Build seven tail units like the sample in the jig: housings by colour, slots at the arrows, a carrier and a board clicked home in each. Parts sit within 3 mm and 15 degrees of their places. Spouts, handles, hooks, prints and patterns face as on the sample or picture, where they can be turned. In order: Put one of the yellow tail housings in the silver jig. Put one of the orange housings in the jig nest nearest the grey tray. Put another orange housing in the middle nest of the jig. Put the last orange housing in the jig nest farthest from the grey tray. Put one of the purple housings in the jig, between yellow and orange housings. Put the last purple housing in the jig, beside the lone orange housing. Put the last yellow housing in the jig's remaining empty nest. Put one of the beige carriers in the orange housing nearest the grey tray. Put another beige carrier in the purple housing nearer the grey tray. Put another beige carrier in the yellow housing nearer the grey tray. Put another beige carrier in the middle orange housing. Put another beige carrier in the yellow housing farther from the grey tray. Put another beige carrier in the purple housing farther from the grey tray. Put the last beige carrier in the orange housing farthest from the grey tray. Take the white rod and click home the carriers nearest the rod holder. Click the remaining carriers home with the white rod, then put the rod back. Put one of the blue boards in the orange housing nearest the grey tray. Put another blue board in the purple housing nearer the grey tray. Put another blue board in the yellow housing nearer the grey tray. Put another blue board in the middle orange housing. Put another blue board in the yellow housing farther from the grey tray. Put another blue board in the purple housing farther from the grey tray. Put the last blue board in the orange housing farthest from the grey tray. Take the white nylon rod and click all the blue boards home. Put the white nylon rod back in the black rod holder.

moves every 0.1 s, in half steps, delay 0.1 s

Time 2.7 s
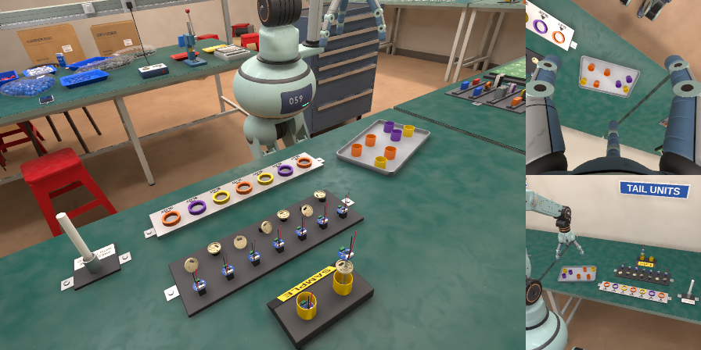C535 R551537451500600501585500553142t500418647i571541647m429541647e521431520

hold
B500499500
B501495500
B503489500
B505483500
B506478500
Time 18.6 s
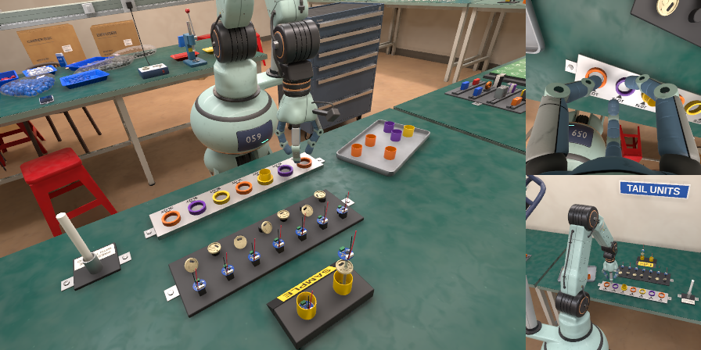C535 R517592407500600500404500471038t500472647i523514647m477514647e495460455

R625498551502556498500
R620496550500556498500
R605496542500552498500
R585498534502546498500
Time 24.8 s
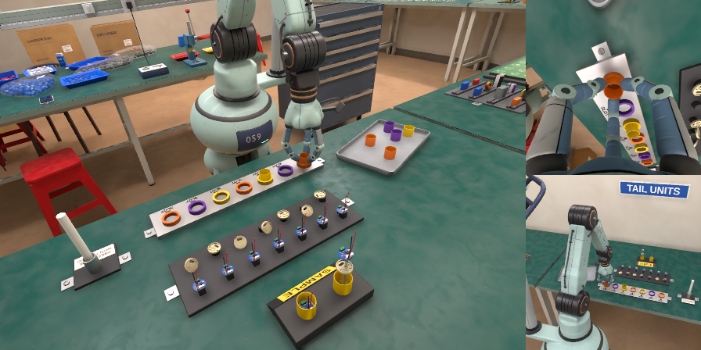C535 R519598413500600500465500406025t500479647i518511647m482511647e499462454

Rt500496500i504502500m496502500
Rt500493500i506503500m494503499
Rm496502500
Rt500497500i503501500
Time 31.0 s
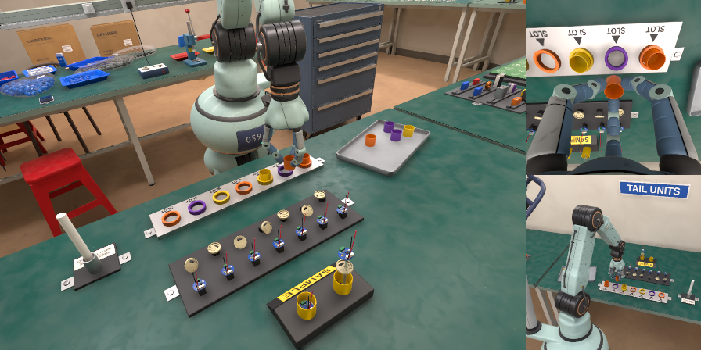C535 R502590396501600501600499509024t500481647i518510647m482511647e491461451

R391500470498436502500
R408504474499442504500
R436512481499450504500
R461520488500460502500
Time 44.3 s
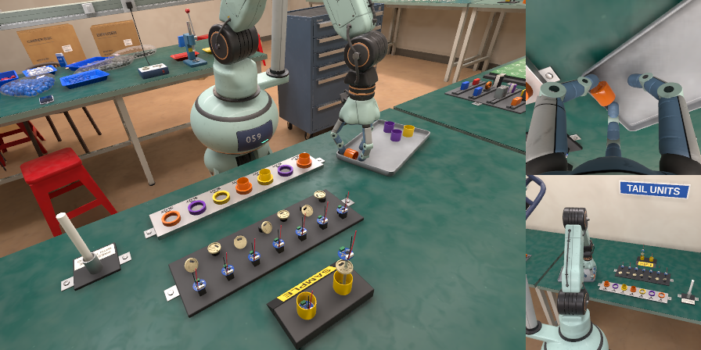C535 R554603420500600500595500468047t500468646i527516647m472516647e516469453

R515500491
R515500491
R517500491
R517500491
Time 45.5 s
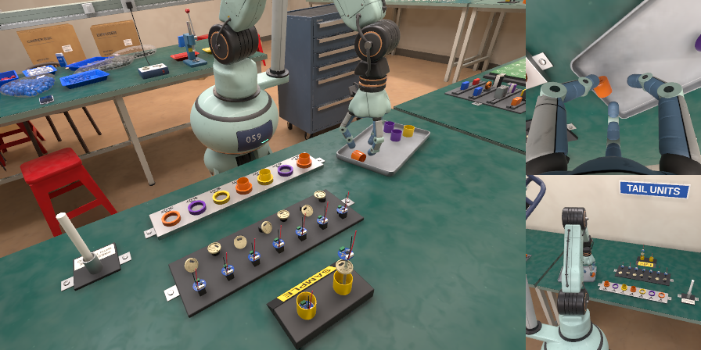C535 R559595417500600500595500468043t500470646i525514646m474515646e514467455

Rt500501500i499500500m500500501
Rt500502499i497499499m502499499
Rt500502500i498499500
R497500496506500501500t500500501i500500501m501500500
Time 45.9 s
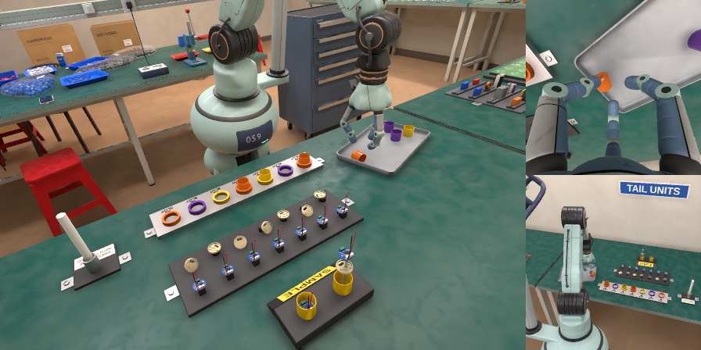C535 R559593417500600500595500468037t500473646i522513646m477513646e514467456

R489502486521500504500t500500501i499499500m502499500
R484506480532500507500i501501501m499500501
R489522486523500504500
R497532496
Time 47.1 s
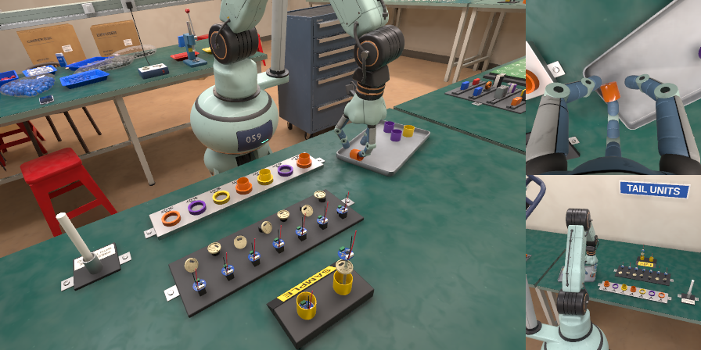C535 R554598418497599517595508469038t500473647i523513647m476513647e516472449

R492492514
R492494514
R493496516
R491496516
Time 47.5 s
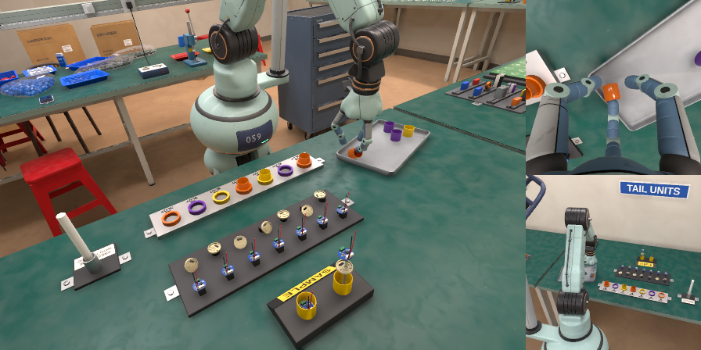C535 R553596421497599517595508469038t500473647i523513647m476513647e514469451

R492496512
R495492509
R499482504
R498474500498500500500
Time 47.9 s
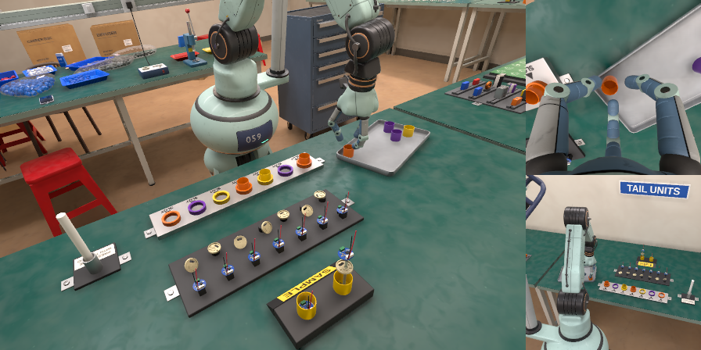C535 R551595423497599517595508469038t500473647i523513647m476513647e513468453

R499476492489500498500
R498482488481500495500
R498490488477500496500
R498496488479500498500
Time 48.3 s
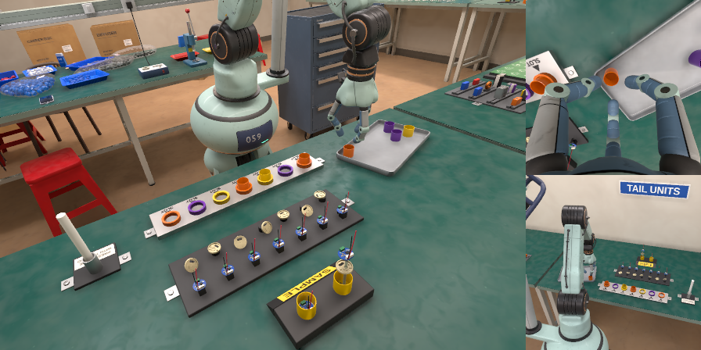C535 R551590421499600507595503468038t500473647i523513647m476513647e510464457

R501500492489500498500
R500500498
hold
hold
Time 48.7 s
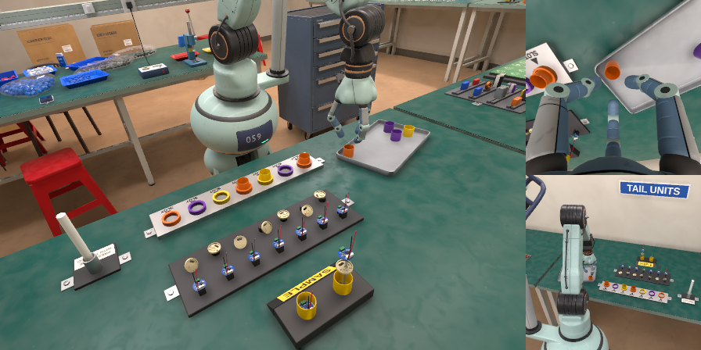C535 R551590420500600500595500468038t500473647i523513647m476513647e508462459

R496500499500526500500
R490498500500554500500
R484496499500572500500
R478494500500584500500
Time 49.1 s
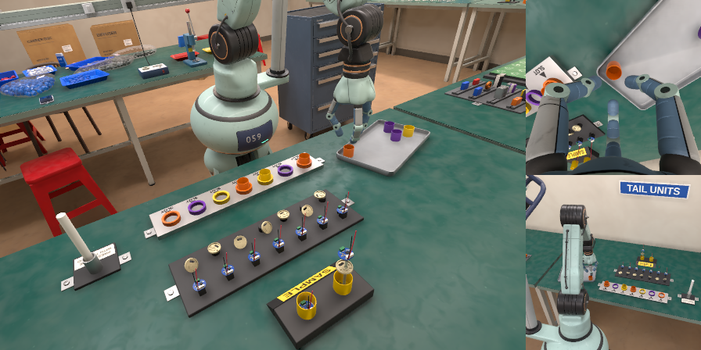C535 R549589420500600500579500438038t500473647i523513647m476513647e507461460

R473494499500592500500
R469492497500598500500
R471492499500596500500
R473494499502590500500
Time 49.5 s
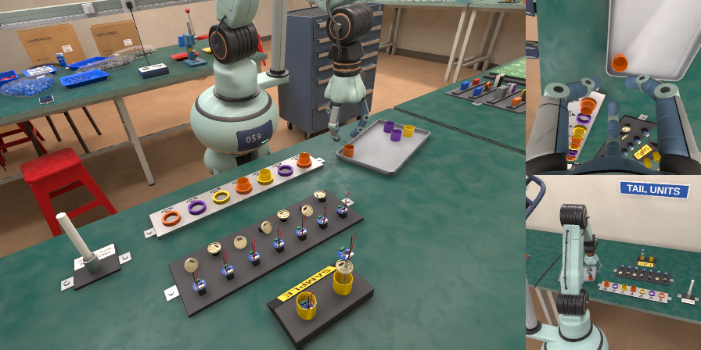C535 R543588420500600500528500404038t500473647i523513647m476513647e505460461

R479498498502578500500
R486500498500562500500
R492500501500536500500
R496500501500512500500
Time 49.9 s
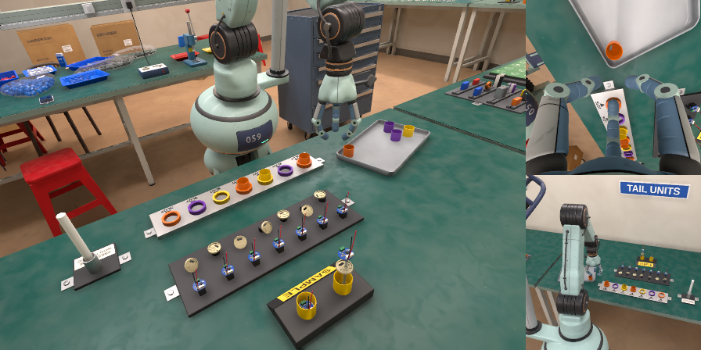C535 R539588419500600500475500403038t500473647i523513647m476513647e502459462

R500500500
hold
R504502501
R521508506
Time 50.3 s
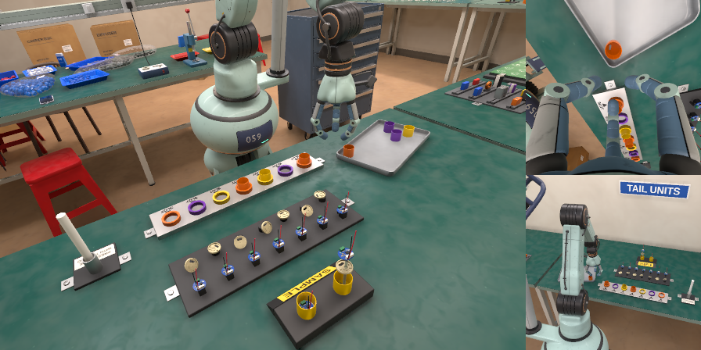C535 R539588420500600500473500404038t500473647i523513647m476513647e502459462

R541516511
R549524514
R547526512
R528526507
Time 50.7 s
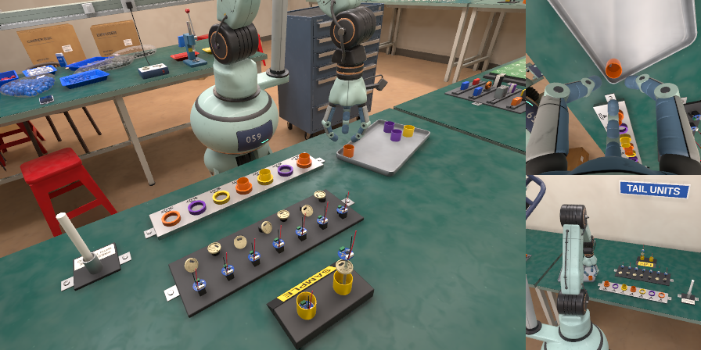C535 R547592422500600500474500404038t500473647i523513647m476513647e507461460

R511524502
R500514500
hold
R500500500
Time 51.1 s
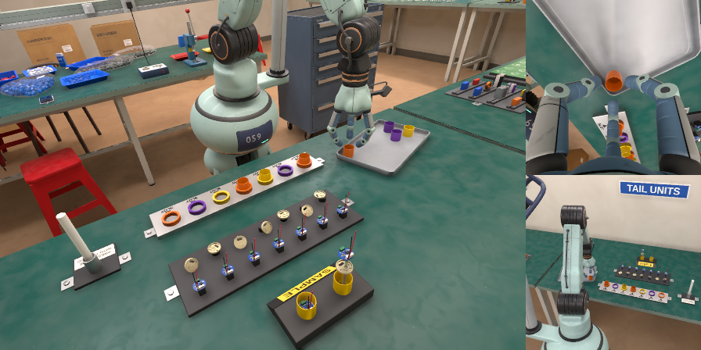C535 R550595422500600500474500404038t500473647i523513647m476513647e510464458

hold
R500502500
R500512498
R500524498
R500524498
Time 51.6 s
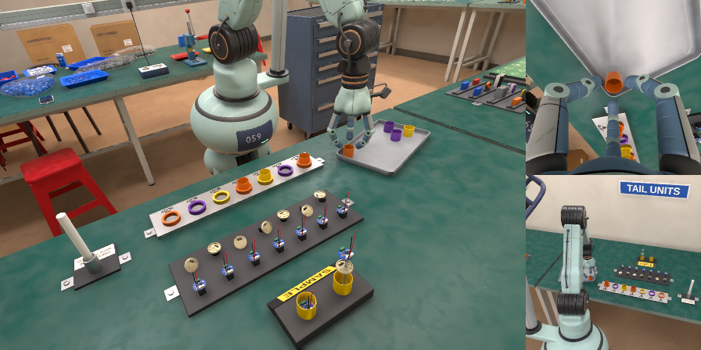C535 R550597422500600500474500404038t500473647i523513647m476513647e511464457

R500518500
R500510500
hold
R500500500
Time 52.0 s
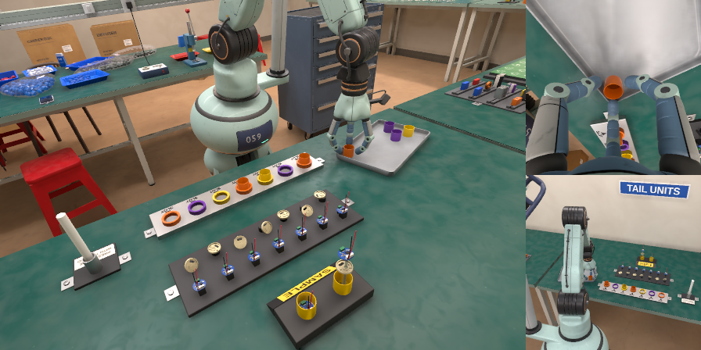C535 R550601422500600500474500404038t500473647i523513647m476513647e513466455

Rt500505500i495497500m505498500
hold
Rt500505500m505498500
Rt500505500i495497500m505497500
Rt500505500i495497500m504497500
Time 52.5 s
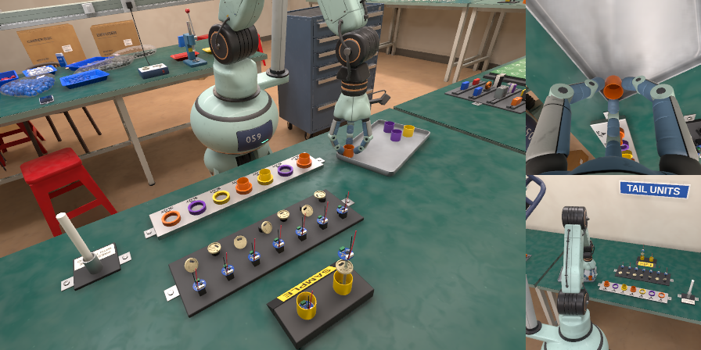C535 R550601422500600500474500404027t500478647i519511647m481511647e513466455

Rt500503500i495497500m505497500
Rt500502499i497498498m503498498
hold
hold
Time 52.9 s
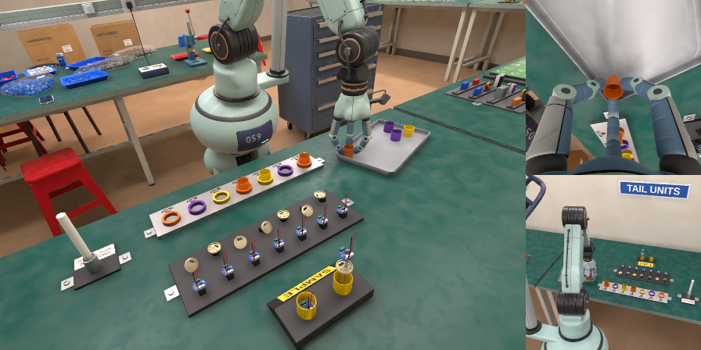C535 R550601422500600500474500404025t500479647i518510647m482510647e513466455

hold
hold
R500482500
R496466499
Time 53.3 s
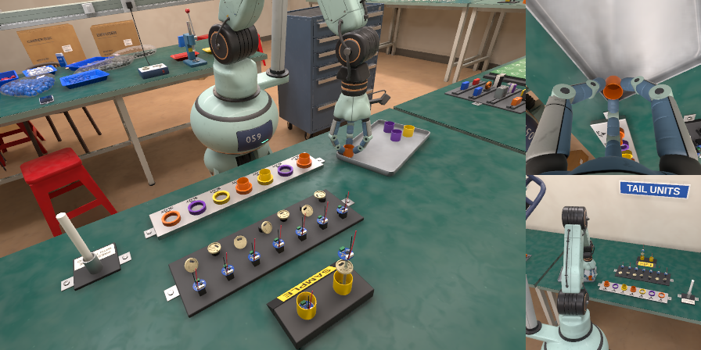C535 R550599422500600500474500404025t500479647i518510647m482510646e512466456

R478462490
R453466478
R429474464
R409480453
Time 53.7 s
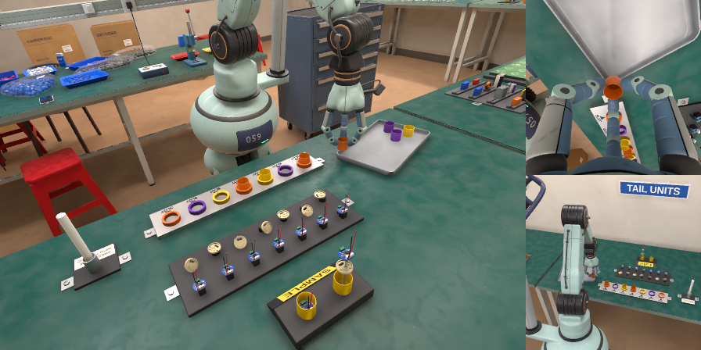C535 R541592418501600500474500404025t500479647i518510647m482510646e505461458

R391482444
R382486442498498502500
R380490440
R380492440
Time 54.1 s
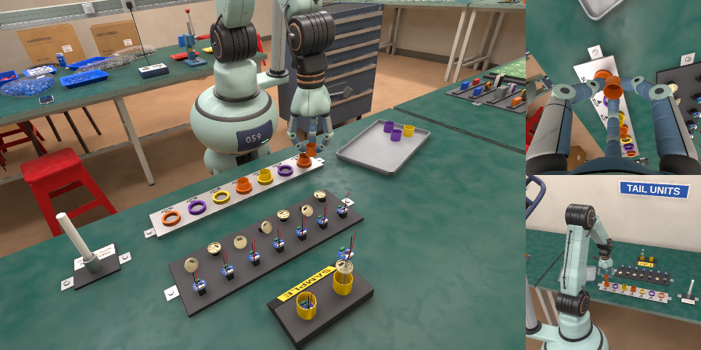C535 R519589407501600500474500403025t500479647i518510647m482510646e497459457

R379494438
R379496438500498502500
R379500438
R380502440
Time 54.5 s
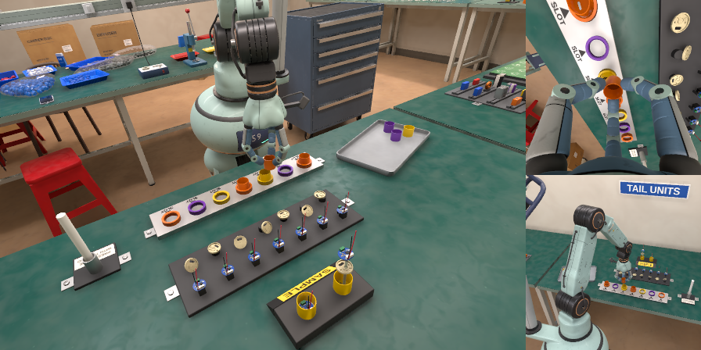C535 R493588394501600500475501403025t500479647i518510647m482510646e489460452

R380504440
R379508438498498502500
R379510438
R382512442
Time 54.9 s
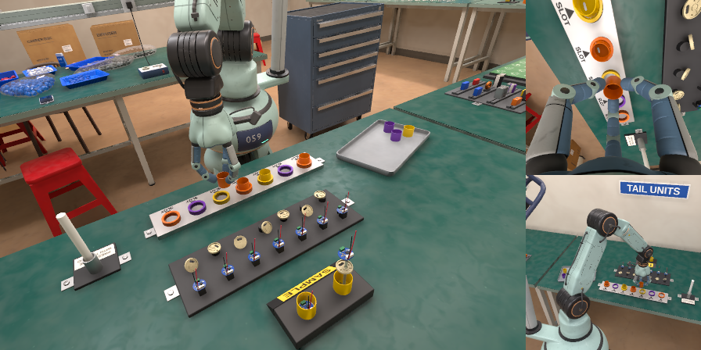C535 R467589381501600500476501403025t500479647i518510647m482510646e479465443

R395514447
R409516455
R431516465
R453514476498498502500
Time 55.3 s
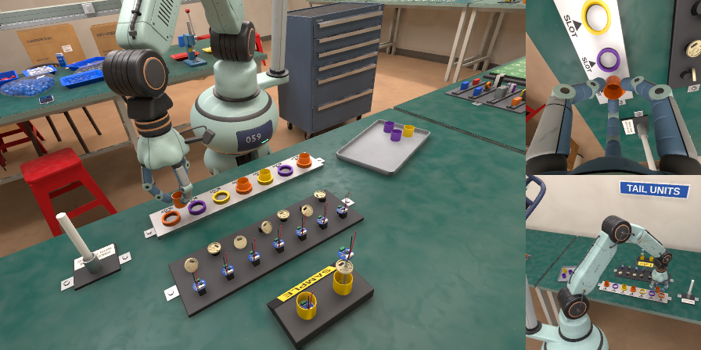C535 R444592369501600500476501403025t500479647i518510647m482510646e467474432

R478508488
hold
hold
R500500500
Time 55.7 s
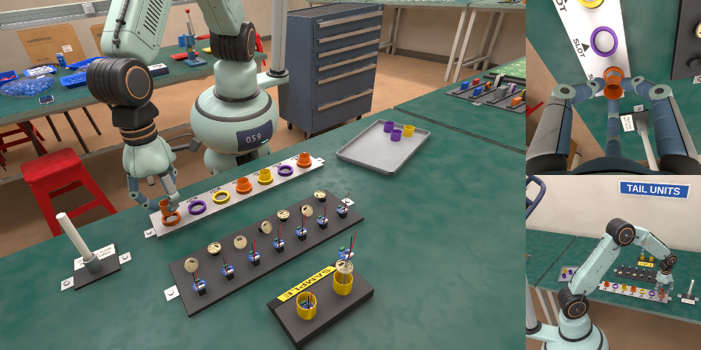C535 R441593368500600500477500403025t500479647i518510647m482510646e465476431

R500502498
R502510498
R502518500500498502500
R502516500500490502500
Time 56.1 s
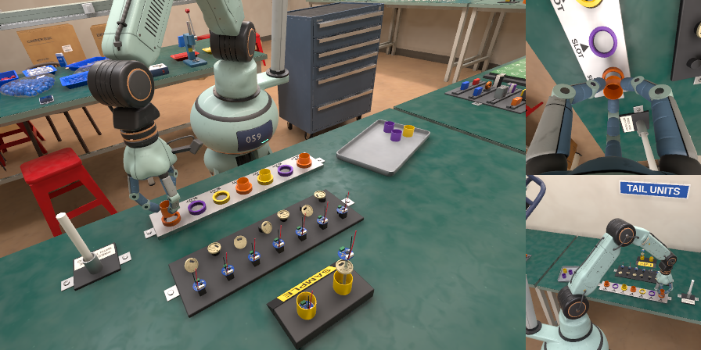C535 R441594368500600500477500403025t500479647i518510647m482510646e465476430

R500510500500476500500
R500508500500458500500
R500508500500448500500
R500508500500456500500
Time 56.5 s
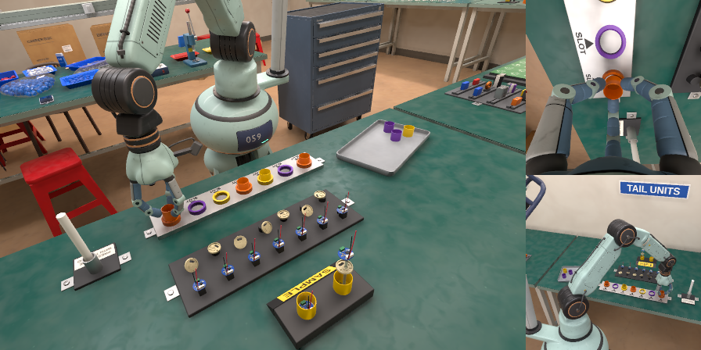C535 R441597368500600500500500400025t500479647i518510647m482510646e465477429

R500506500500474500500
R500506500500488500500
R500506500
R500504500
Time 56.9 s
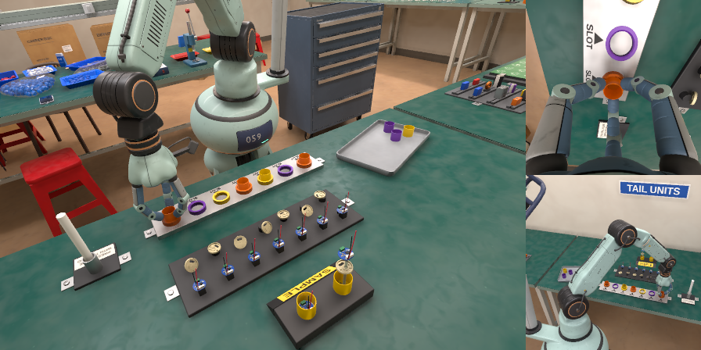C535 R441598368500600500518500402025t500479647i518510647m482510646e465478429

R500502500500500500500
hold
hold
Ri499499500m501499500
Rt500499500i499500500m501500500
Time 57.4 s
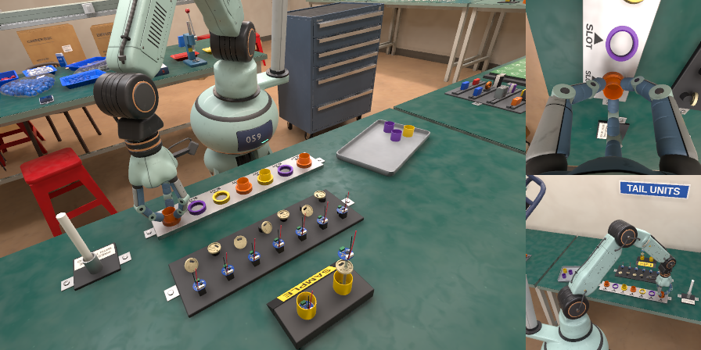C535 R441599368500600500518500402025t500479647i518510647m482510646e465478428

Rt500498500i502501500m498501500
Rt500495500i504502500m496502500
Rt500494500i506503500m494503500
Rt500496500m496502500
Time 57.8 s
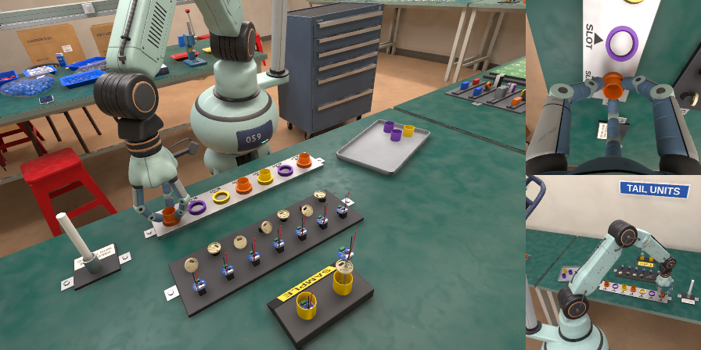C535 R441599368500600500518500402031t500476647i520511647m480512647e465478428

Ri503502500
Ri501501500
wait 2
R500490500
R500472500
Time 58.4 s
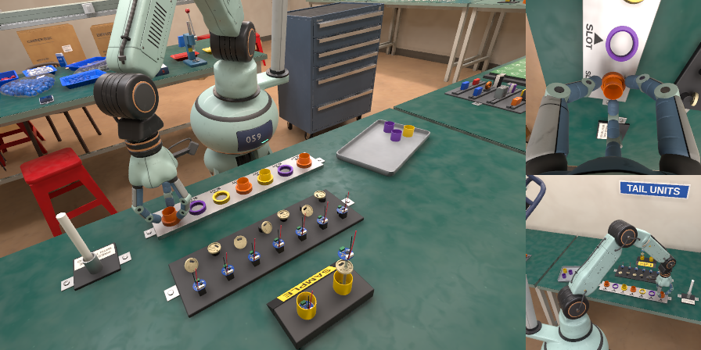C535 R441599368500600500518500402038t500473647i524514647m477513647e465478429

R514466508500502500500
R538474520500504500500
R567484533500506500500
R589490545502510500500
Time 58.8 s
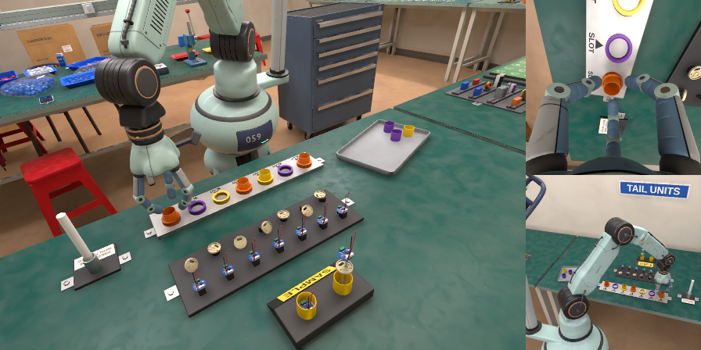C535 R445593370500600499517500401038t500473647i524514647m477513647e468474432

R605494553502512500500
R614496557500512500500
R616496561500512498500
R618496560502514498500
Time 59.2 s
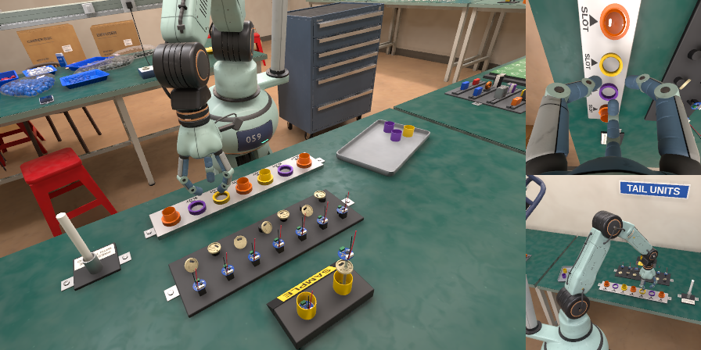C535 R466592380499600500509500400038t500473647i524514647m477513647e478467440

R620496560502514498500
R620496560502514498500
R620496560502514498500
R620496560502516498500
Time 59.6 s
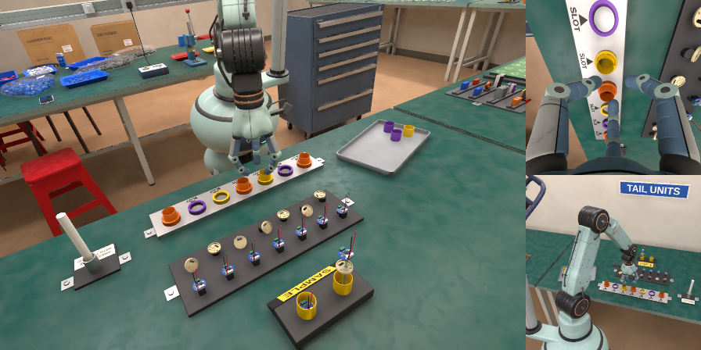C535 R492591394499600500498500400038t500473647i524514647m477513647e488461450

R618496558500516498500
R618496560500516498500
R618496560502516498500
R618496560502516498500
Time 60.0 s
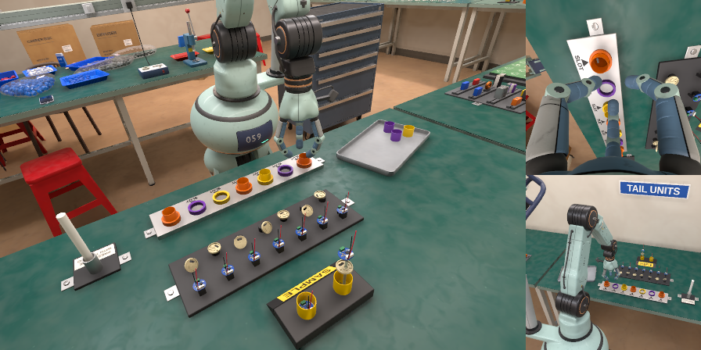C535 R521590409499600499485499401038t500473647i524514647m477513647e498459458

R620496560502514498500
R620494560502514498500
R620494558502514498500
R622494560502514498500
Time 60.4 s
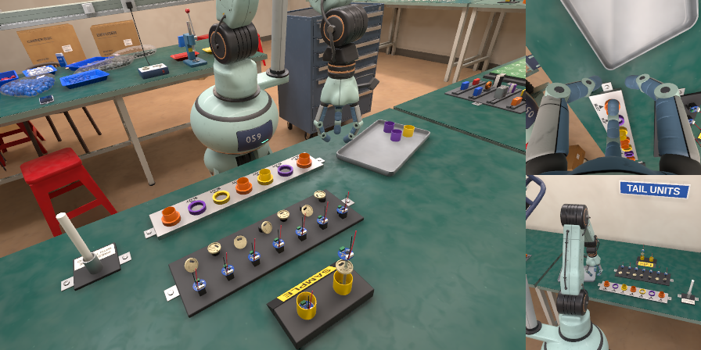C535 R544589420499600499475499403038t500473647i524514647m477513647e505460461

R611496556502512498500
R600498549502510498500
R582500540502510500500
R562502530502510498500
